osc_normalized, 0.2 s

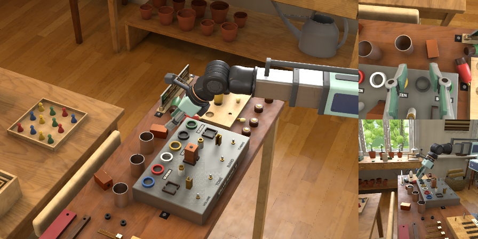R 742 192 114, 56 7 -83, 13 -99 1, 41. Base. Camera 132 1300 1204, 36 -67 -65, -89 -46 -1

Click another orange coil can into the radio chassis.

[0.161, -0.111, -0.139, -0.010, 0.082, 0.063, 0.15, 0.000, 0.000, 0.000]
